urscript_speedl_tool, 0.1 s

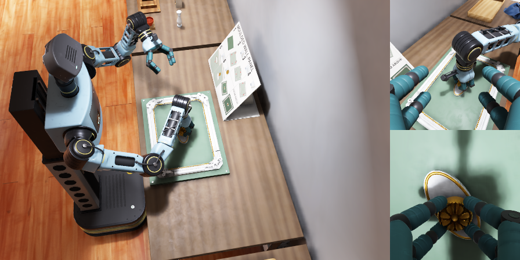R -50 1437 885, 0 100 0, 94 0 -35, 18, tips 19 -16 130, 19 18 130, -19 19 130, -19 -18 131. L -124 1138 1030, 53 53 -66, -78 0 -63, 63, tips 19 40 131, 19 -39 131, -19 -39 131, -19 39 131. Base. Camera 1486, 1 85 53, 100 -1 0

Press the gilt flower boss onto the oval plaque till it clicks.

speedl(in_tool([-0.002, 0.008, -0.003, 0.00, 0.00, 0.00]), a=5) # right
rq_move(249) # right
set_thumb([0.000, 0.000, 0.000]) # right
set_index([0.000, 0.000, 0.000]) # right
set_middle([0.000, 0.000, 0.000]) # right
set_ring([0.000, 0.000, 0.000]) # right
speedl(in_tool([0.000, 0.000, 0.000, 0.00, 0.00, 0.00]), a=5) # left
rq_move(112) # left
set_thumb([0.000, 0.000, 0.000]) # left
set_index([0.000, 0.000, 0.000]) # left
set_middle([0.000, 0.000, 0.000]) # left
set_ring([0.000, 0.000, 0.000]) # left
set_base([0.000, 0.000, 0.00])
